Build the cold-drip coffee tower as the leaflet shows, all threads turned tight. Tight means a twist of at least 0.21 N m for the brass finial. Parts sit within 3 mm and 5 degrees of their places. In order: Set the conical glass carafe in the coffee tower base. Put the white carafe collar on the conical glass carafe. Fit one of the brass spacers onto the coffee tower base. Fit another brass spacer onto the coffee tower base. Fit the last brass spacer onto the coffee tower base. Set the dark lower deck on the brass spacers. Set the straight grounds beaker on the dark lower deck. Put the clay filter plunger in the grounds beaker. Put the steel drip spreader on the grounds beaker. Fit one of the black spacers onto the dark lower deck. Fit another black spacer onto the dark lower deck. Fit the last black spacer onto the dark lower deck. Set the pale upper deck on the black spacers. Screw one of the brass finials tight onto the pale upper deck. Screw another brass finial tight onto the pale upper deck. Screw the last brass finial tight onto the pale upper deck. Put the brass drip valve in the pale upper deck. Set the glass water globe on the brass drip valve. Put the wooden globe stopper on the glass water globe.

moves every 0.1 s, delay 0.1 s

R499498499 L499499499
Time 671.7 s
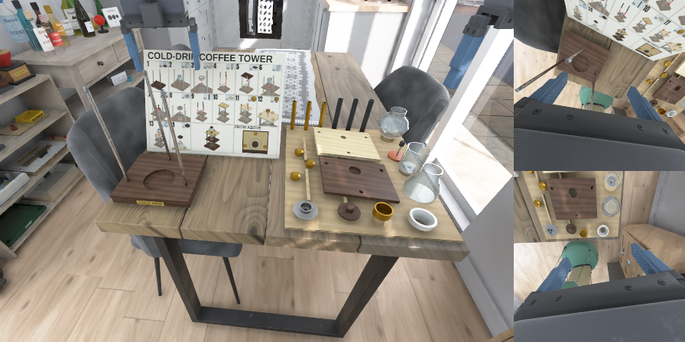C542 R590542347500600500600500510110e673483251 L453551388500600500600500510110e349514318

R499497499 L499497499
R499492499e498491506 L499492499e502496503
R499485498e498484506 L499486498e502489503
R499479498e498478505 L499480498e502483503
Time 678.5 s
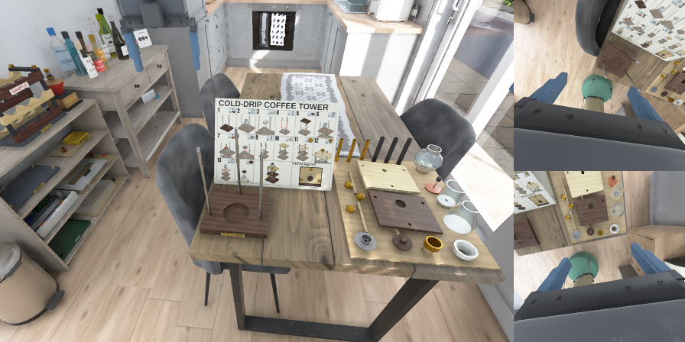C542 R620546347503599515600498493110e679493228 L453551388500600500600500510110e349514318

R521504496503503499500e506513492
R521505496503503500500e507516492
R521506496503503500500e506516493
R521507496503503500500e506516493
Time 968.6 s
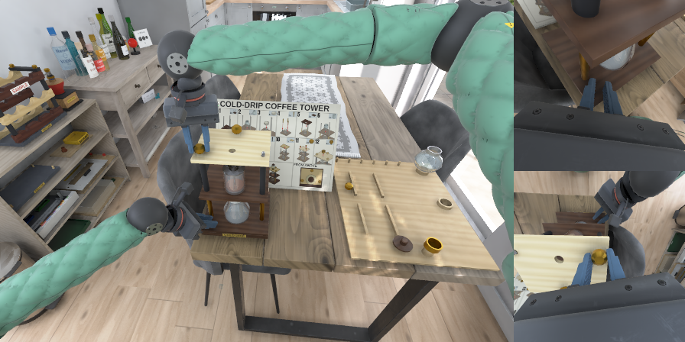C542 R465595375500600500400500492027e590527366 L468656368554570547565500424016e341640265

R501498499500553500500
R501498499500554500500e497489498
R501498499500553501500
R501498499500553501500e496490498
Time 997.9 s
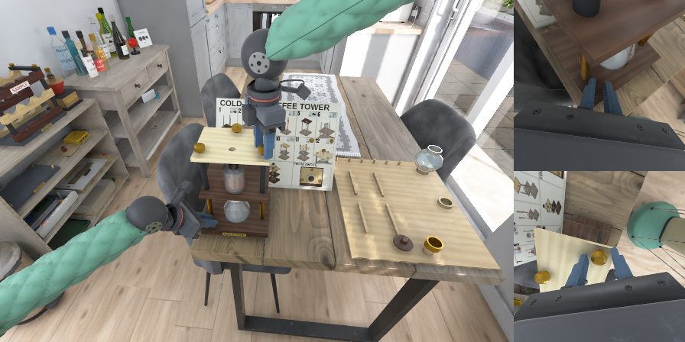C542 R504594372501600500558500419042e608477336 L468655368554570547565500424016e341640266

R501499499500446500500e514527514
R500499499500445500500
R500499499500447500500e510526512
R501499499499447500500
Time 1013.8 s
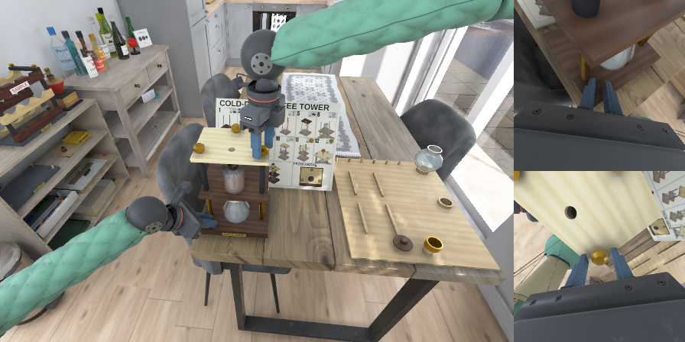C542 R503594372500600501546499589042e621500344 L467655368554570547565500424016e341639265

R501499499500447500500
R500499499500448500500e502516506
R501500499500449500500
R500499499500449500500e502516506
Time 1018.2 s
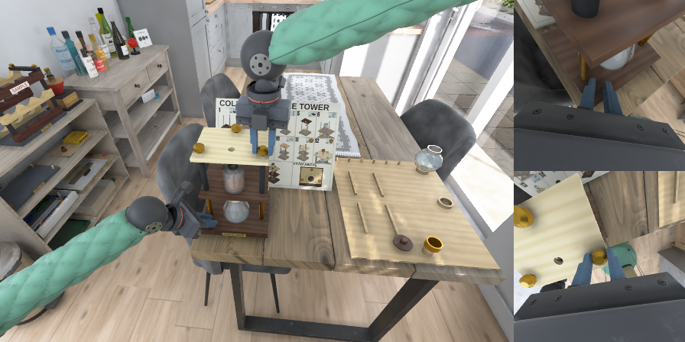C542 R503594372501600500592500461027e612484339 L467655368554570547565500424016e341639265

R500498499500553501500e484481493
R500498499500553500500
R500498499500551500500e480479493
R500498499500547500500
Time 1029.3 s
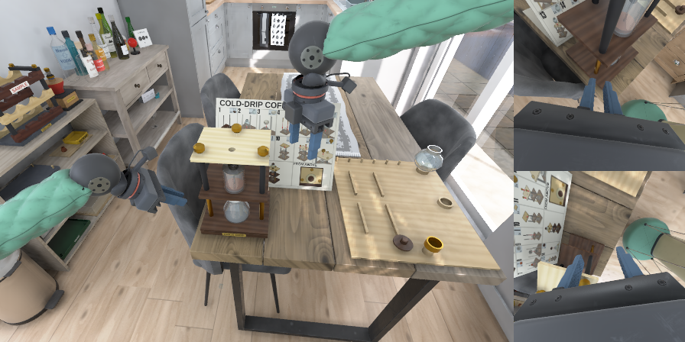C542 R529591368504600502548500412060e637492328 L450626366560572533548500412016e325616265

R547519485502497497500e543540482 L487453515500514502500
R548520485501497498500e543542478 L491452519499513502500
R548521486501497498500e540544476 L496454522499512501500
R549523486501497498500e539542471 L499454524499512501540
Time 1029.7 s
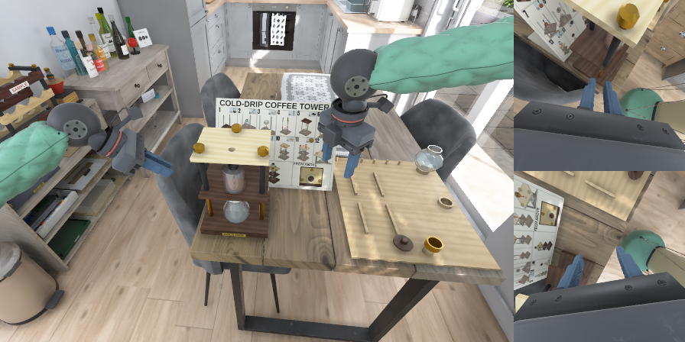C542 R552601362507600505553501415060e663515315 L444604375565574519527501404016e326606279

R547523486501498498500e537545469 L499454523500512501540
R547523486501498498500 L495453521500512502540
R547523486501498498500 L491453518500512502540
R545522486501497498500e527539461 L489454516500511501540
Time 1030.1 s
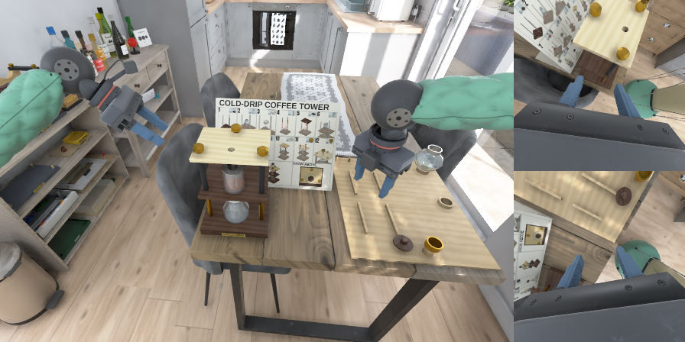C542 R570610357509599507555501417060e675529302 L442586383565575508511500401068e331602292

R544523486501497498500e526539458 L487456515500512501531
R544523486501498498500 L487461513500513501500
R544524487 L490473510500508501500
R544525487501499499500 L493485507
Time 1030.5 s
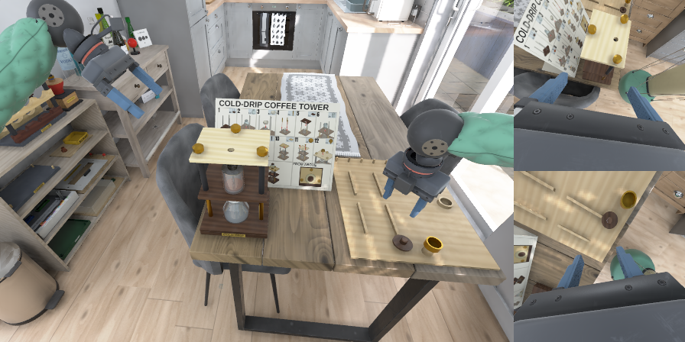C542 R590621352511599508558500419060e687545282 L437569390565576496493500400110e336594305

R543525487501498498500 L496495503500500500500
R543526487501498498500
R540527489501498498500 L498499499500500500500
R535526490
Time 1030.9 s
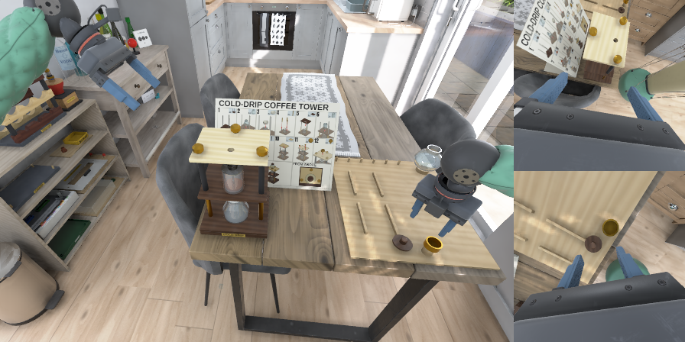C542 R609633347512599510560500420060e693558259 L436567391564576495492500400110e337592308

R524523493
R512516498 L499500499
R504507499
hold
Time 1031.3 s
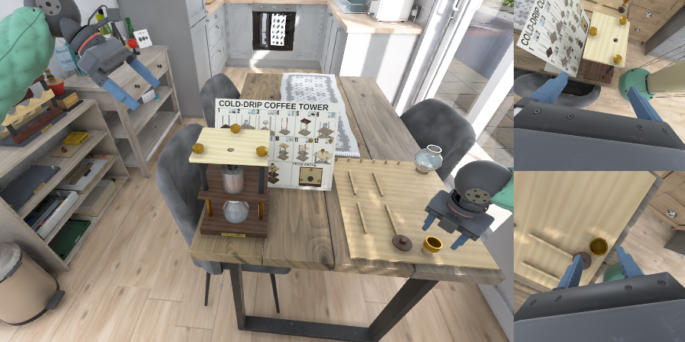C542 R618642345513599510561500421060e694562249 L436567392564577495492500400110e337592308

R499498499
hold
hold
hold
hold
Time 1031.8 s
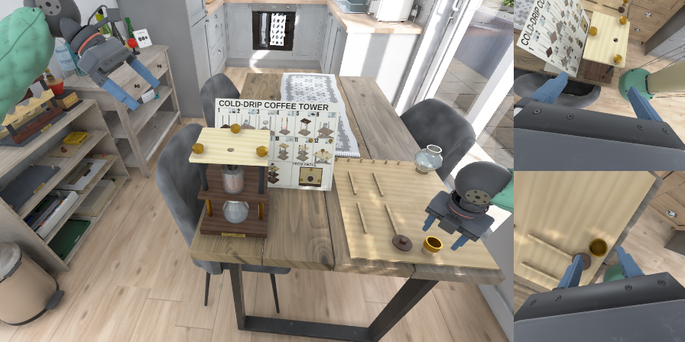C542 R618642345513599510561500421060e694562248 L436567392564577495492500400110e337592308

hold
R498498499
R497498499
hold
hold
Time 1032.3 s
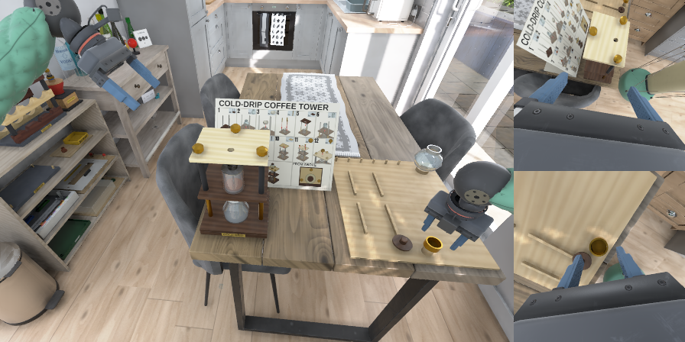C542 R617642345513599510561500421060e694562249 L436567391564577495492500400110e337592308

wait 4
R500501500
R500504500
R501510500
R502515501
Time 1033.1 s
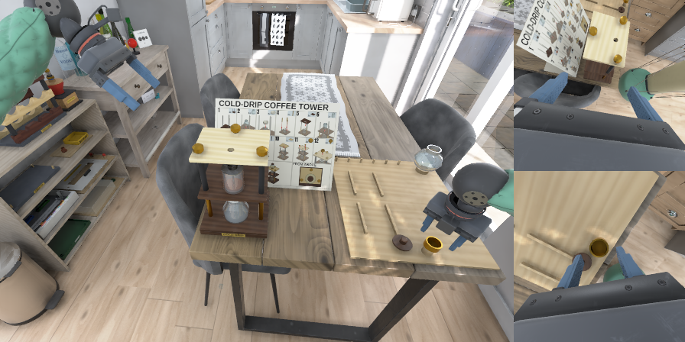C542 R618645345513599510561500421060e694562250 L436567392564577495492500400110e337592308

R502517502
R502516502
R501512500
R500507499
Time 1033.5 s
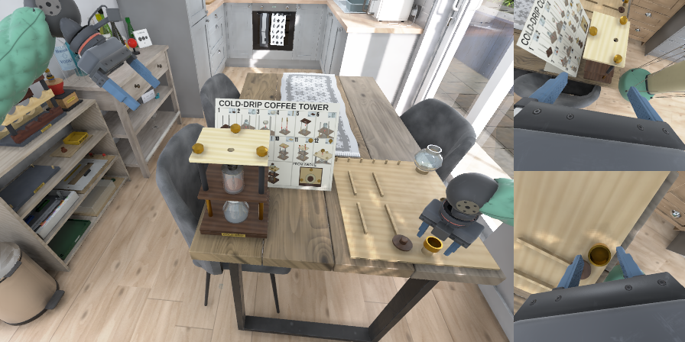C542 R619652346513599510561500421060e694561252 L436567391564577495492500400110e337592308

R500502499
hold
R500498499501500499473
hold
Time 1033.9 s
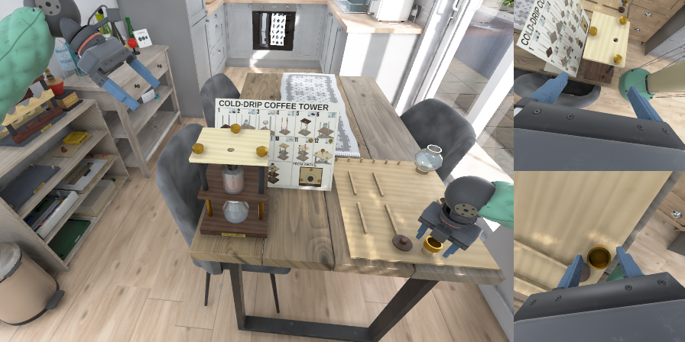C542 R619653346514599510561500421060e694561253 L436567391564577495492500400110e337592308

R499498499500500500500
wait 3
R499498499500500500494
hold
hold
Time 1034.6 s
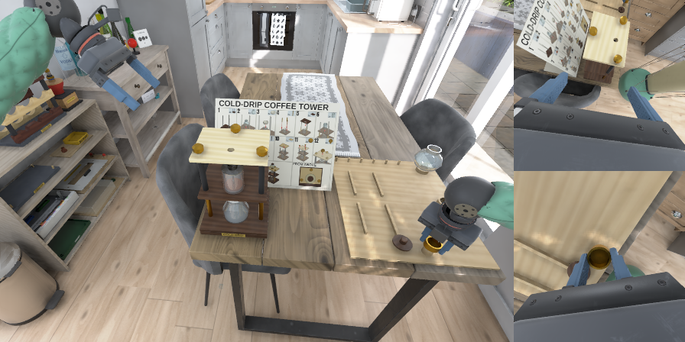C542 R619653346514599510561500421039e694561253 L436567391564577495492500400110e337592308

R500491499
R499483499
R499477499
R497475500
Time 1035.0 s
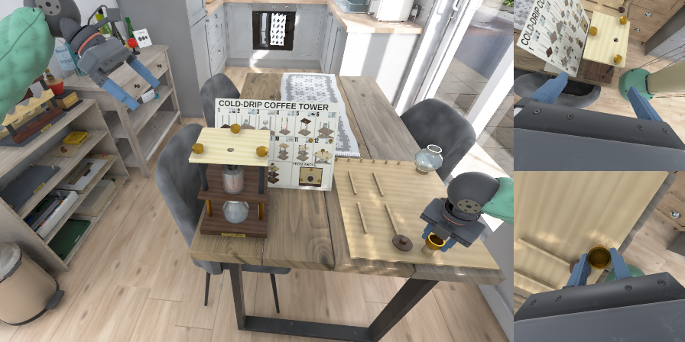C542 R619648346514599510561500421039e694561250 L436567391564577495492500400110e337592307

R491475503500499500500
R483475507500497500500
R474473511500494500500
R467469514500491500500
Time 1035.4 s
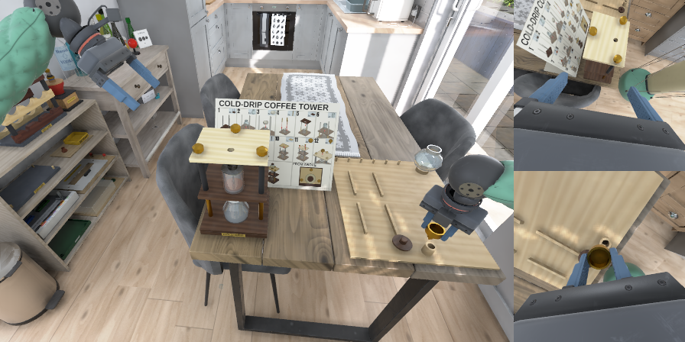C542 R614639349513599511563500423039e694560253 L436567392564577495492500400110e337592308

R461467516500490500500
R459468515500492500500
R456468514500493500500
R457470513500493500500
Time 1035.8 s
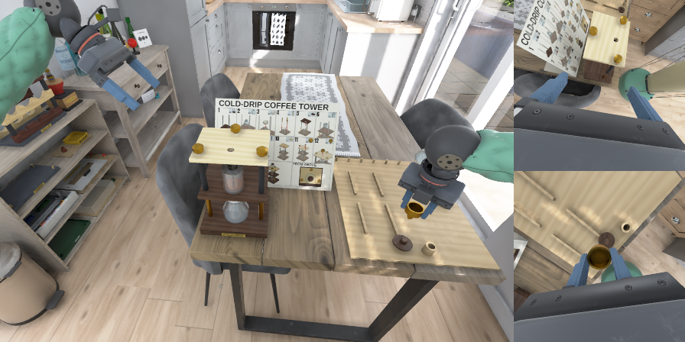C542 R597626355512599512573500431039e691554270 L436567391564577495492500400110e337592307

R455469514500492500500
R455470513500491500500
R455471512501490500500
R454472511501490500500
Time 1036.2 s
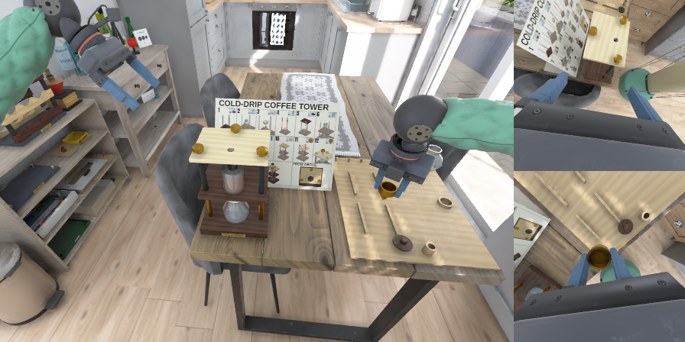C542 R579614361511599514581499441039e684546290 L436567391564577495492500400110e338591307

R453472511500491500500
R454472511500491500500e469476546
R453471511500491501500e466475544
R454472510500492501500e465478541
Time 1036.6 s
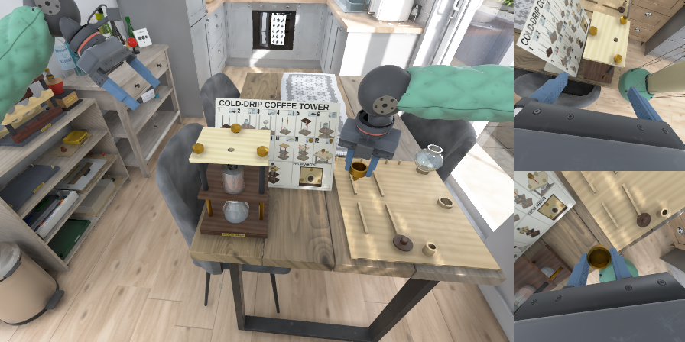C542 R559602366509598515588499453039e672537309 L436567391564577495492500400110e338591307

R453472510500492500500e463478541
R455474510501492500500
R454475510500491500500
R453475510500490500500
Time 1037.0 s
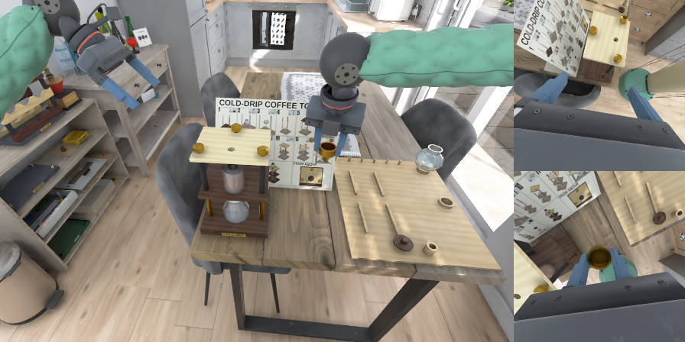C542 R539591371507598516593500464039e658526325 L436567391564576495492500400110e338591307

R452476509500489501500e459483532
R451477508501489501500e458483530
R451479507501492500500e455486530
R451482506500495500500e453489529
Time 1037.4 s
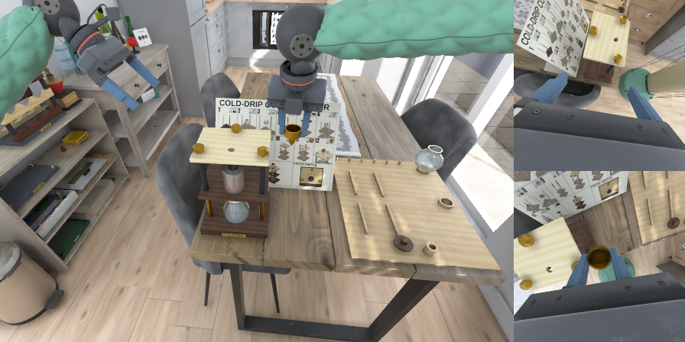C542 R516581376504598517598500480039e637517341 L436567391564576495492500400110e338591307

R449487504500495500500e451490528
R449493501500494501500e452495526
R450501499501493501500e453501525
R454507498501493501500e455504523
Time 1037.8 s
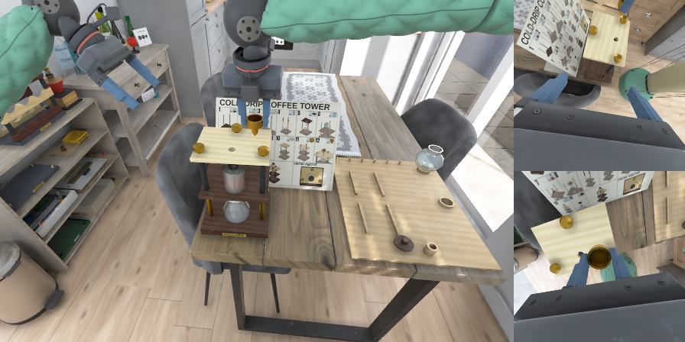C542 R493578377502599517599500489039e617512351 L436567391564576495492500400110e338591307

R471512498e468509517
R486513498500499500500e484510511
R497510498
R501505499
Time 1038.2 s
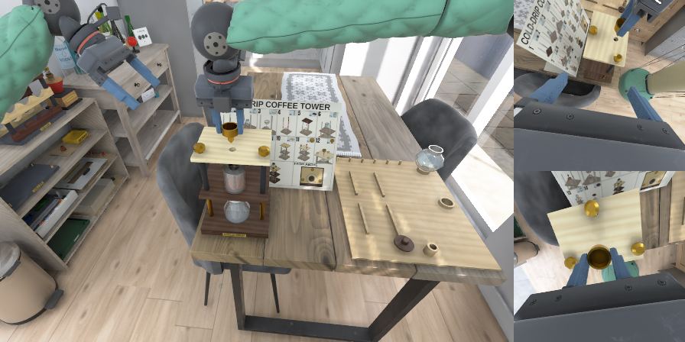C542 R484583376502598517600499492039e609514355 L437567390564576495492500400110e339591307

R502503499
R501502499
hold
hold
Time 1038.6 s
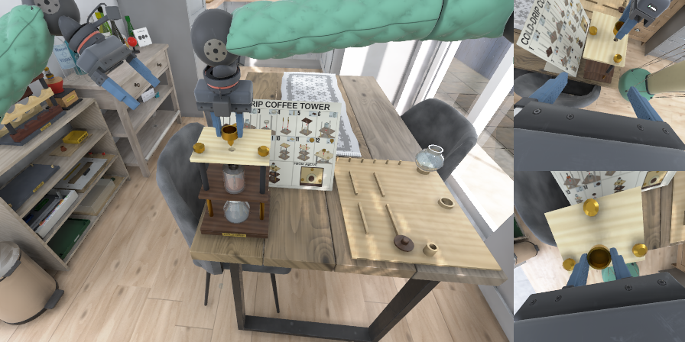C542 R484585377502598517600499492039e608515356 L436567390564576495492500400110e338591307

hold
hold
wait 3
R503498498
hold
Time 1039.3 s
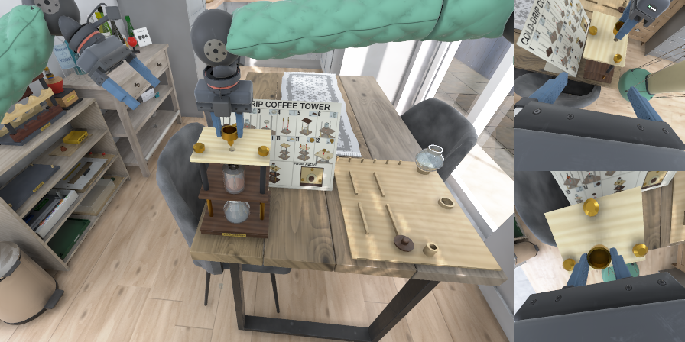C542 R484585376502598517600499492039e608515356 L436567390564576495492500400110e339591307

hold
hold
R501499499
hold
hold
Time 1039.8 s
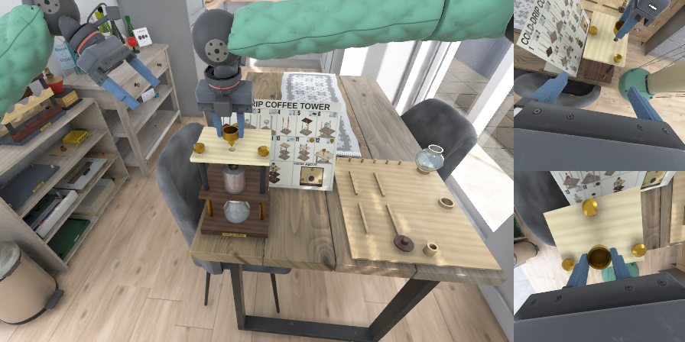C542 R485585376502598517600499492039e609515356 L436567390564576495492500400110e339591307

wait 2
R502500498500500501500
R502504498
R501508498
R501508499
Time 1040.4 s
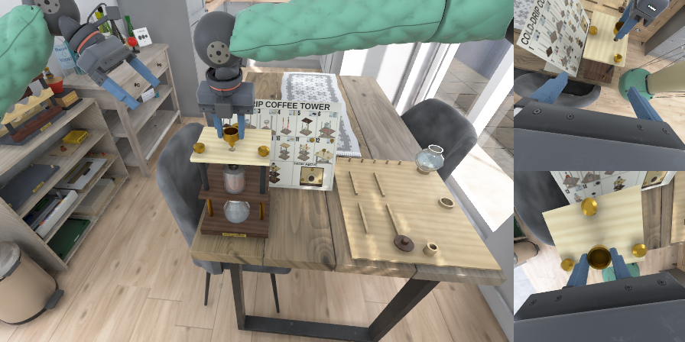C542 R485587376501599517600500492039e609517356 L436567390564576495492500400110e339591307

R501505499
R501503499
R501503499
R501504499
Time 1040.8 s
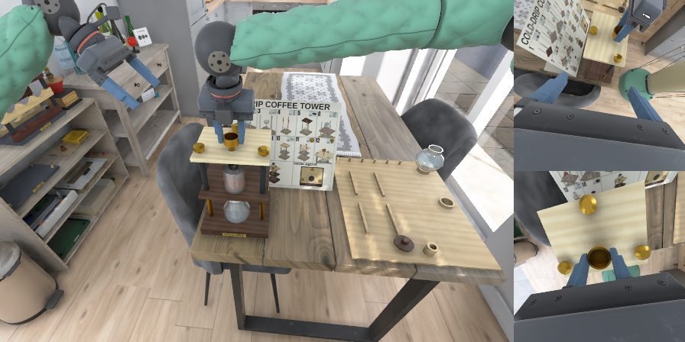C542 R485590376501599517600500492039e609518356 L436567390564576495492500400110e339591307

R501504498
hold
hold
hold
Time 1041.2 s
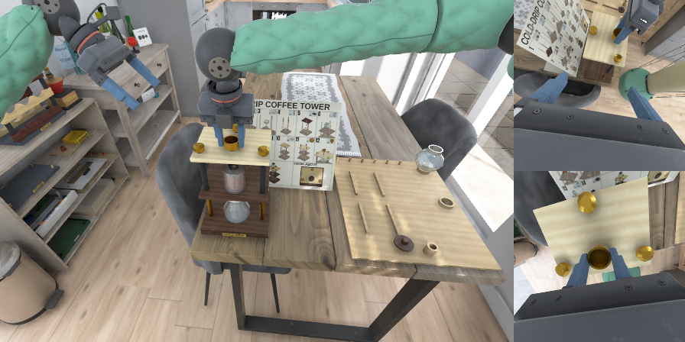C542 R485591376501599517600500492039e609519357 L436567390564576495492500400110e338591307

R502501499
R502503500
R501504500
R501504499
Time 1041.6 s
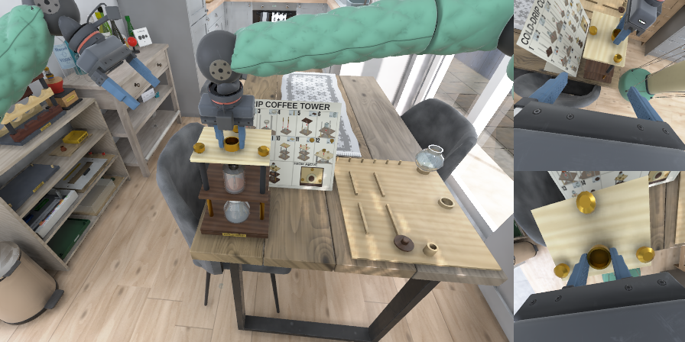C542 R485593376501599517600500492039e609519357 L436567390564576495492500400110e338591307

R501503499
R501502499500500500515
hold
hold
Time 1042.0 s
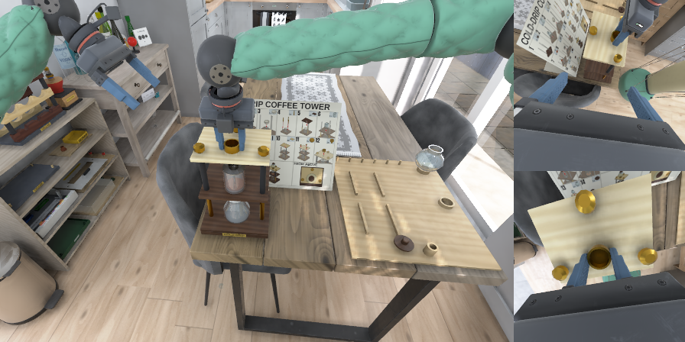C542 R485594376501599517600500492039e609520357 L436567390564576495492500400110e338591307

hold
hold
hold
R501490497e498497500
R503481496e500492498
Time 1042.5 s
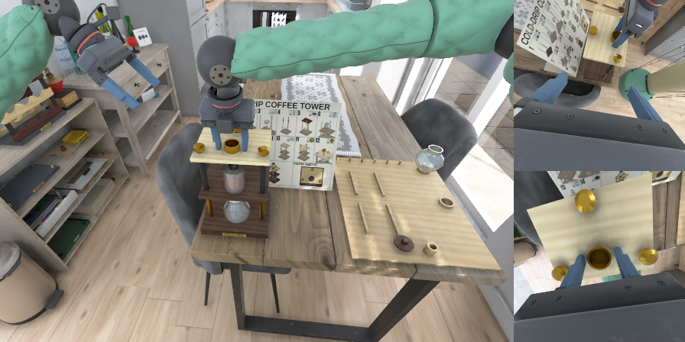C542 R485594376501599517600500492054e609521357 L436567390564576495492500400110e339591307

R509473496
R518472498500500500516
R532480504502500500500
R546490510503500500500e539504482
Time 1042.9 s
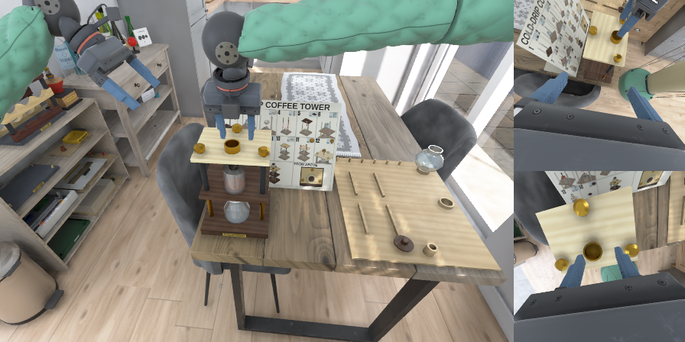C542 R492584376501598518600500492070e617516353 L436567390564576495492500400110e339591307

R554500513504500500500e544509479
R555505514504500500500e542515479
R554509513503500499500e542515478
R553510514503500499500
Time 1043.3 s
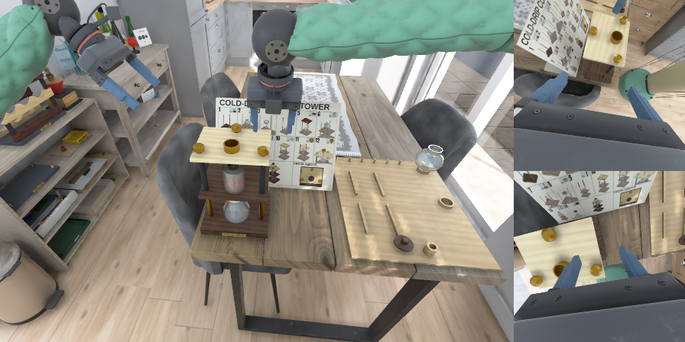C542 R512585382501597523600501492070e632518344 L436567391564576495492500400110e338591307

R553510514503500499500
R553511514503500500500
R554511515504500500500e535516472
R552512514504500499500
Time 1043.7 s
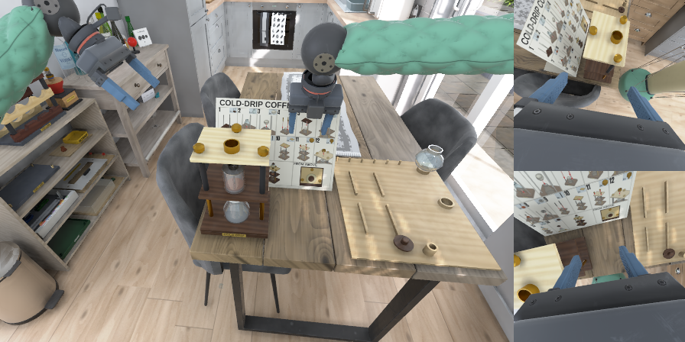C542 R535590388501596527600501492070e651526332 L436567391564576495492500400110e338591307

R552513514503500499500
R552514515503500499500
R550514515503500500500e524516474
R549515515503500500500
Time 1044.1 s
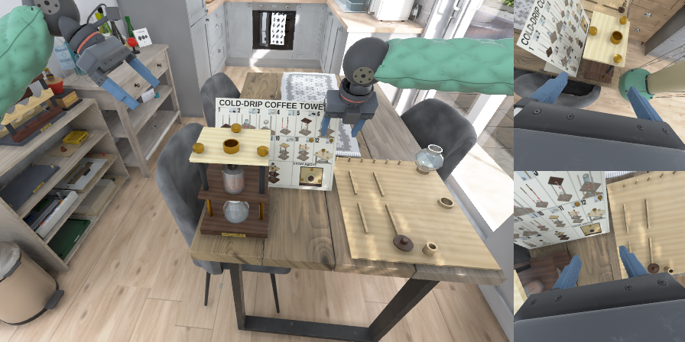C542 R557597395502595532600500493070e665533319 L436567391564576495492500400110e338591307

R551515515504500499500
R551516514504500499500
R550514514503501500500e516514477
R551514515503501500500e514512478
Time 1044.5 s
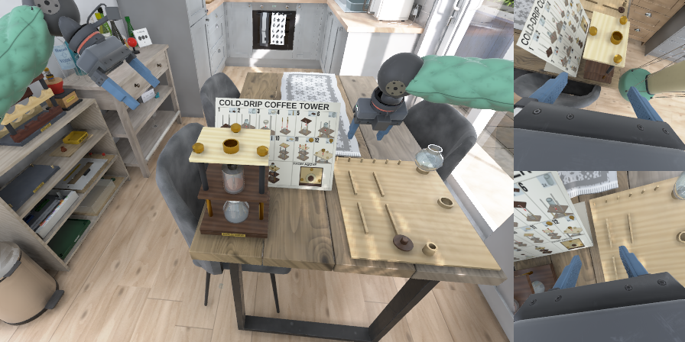C542 R581605403502593536600501492070e677542302 L436567391564577495492500400110e337591307

R551513515503500499500e512512480
R551512514503500499500e510511482
R551511514504500499500e510509481
R551512513504500499500e508509483
